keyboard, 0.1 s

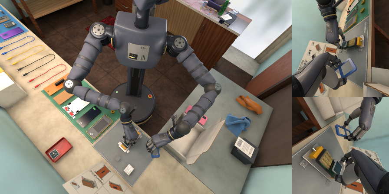R 11 904 191, -29 85 -43, 76 -7 -65, 22, tips 15 21 124, 15 71 125, 6 45 63, -10 43 56, -22 41 51. L 166 877 159, -10 91 -40, 99 13 4, 42, tips 15 -19 124, 21 -76 126, 4 -76 125, -12 -75 121, -27 -71 109. Base. Camera 958, 11 87 49, 99 -13 0

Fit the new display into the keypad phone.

R> f2 x15 L> x15
